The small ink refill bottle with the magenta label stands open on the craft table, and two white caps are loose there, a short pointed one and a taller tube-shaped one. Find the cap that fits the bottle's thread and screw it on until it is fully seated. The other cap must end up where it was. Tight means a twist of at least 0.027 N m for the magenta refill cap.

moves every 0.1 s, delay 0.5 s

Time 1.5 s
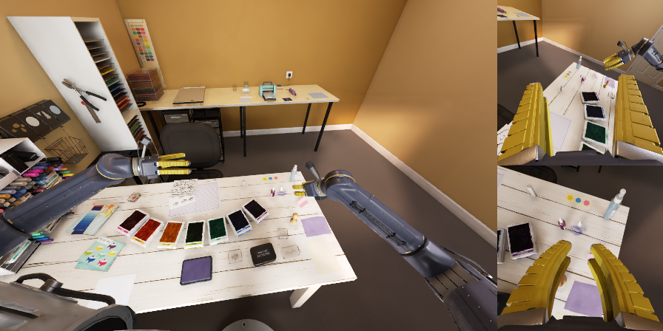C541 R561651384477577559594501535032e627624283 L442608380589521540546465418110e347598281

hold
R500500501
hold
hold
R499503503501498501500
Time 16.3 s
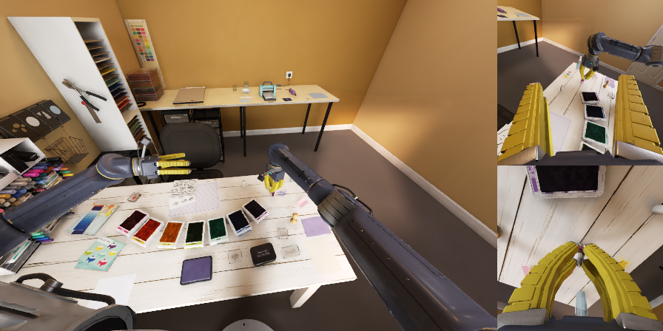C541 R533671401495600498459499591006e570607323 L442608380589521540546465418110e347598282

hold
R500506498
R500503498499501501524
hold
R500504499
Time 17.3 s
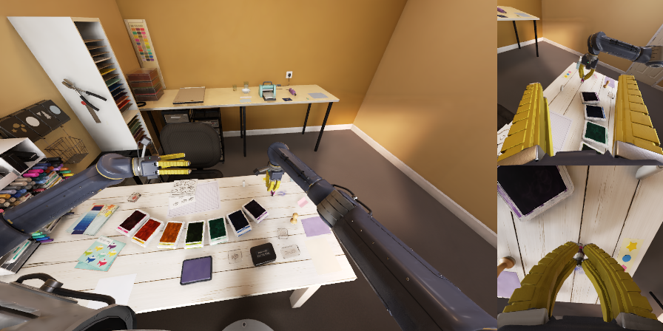C541 R533671402494600499486500599009e569607323 L442608380589521540546465418110e347598281

R501477499501492501500
R503472495506488503500
R507474491512486505500
R510478487516485508500
R511482485519485510500
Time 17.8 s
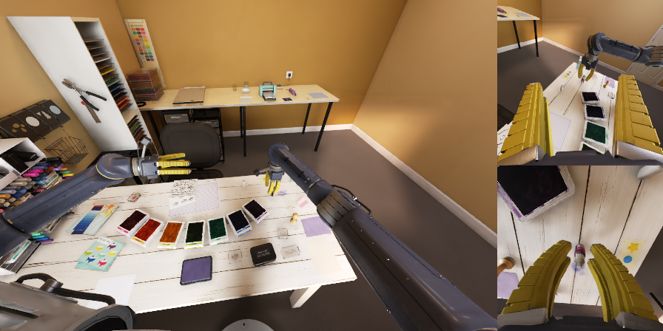C541 R533670401494600499484500599031e570607322 L442608380589521540546465418110e347598281

R511486484521485511500
R511488484521485511500
R510490486519487510500
R509492489515489508500
R506495493510493505500
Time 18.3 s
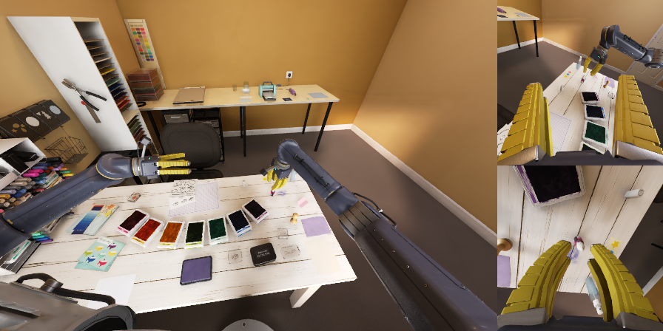C541 R536657396482596519461475589031e591616313 L442608380589521540546465418110e347598281

hold
hold
hold
R500500500
hold
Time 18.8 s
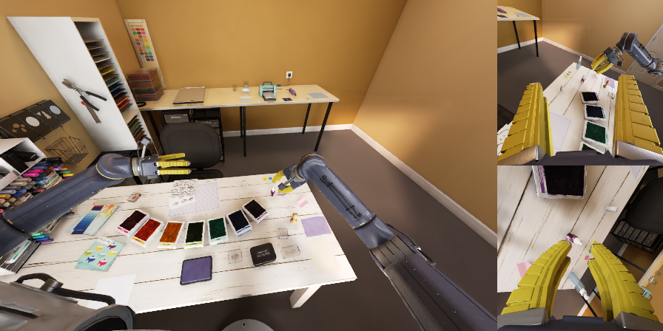C541 R541651390462583541451444567031e607628296 L442608380589521540546465418110e347598281

hold
hold
hold
hold
hold
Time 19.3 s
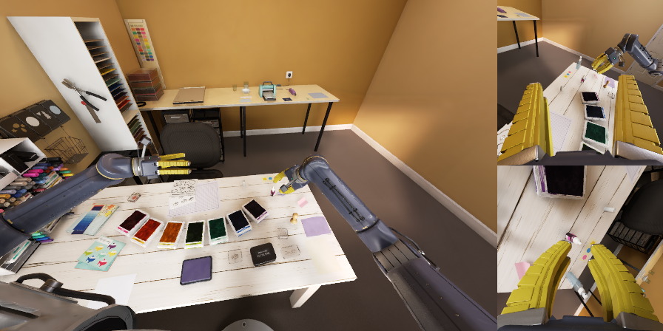C541 R541651390462582542451444566031e607628295 L442608380589521540546465418110e347598281

hold
hold
hold
hold
hold
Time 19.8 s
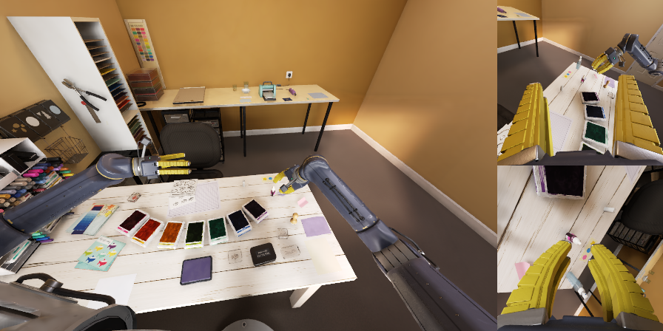C541 R541651390462582542451444566031e607628295 L442608380589521540546465418110e347598281

done
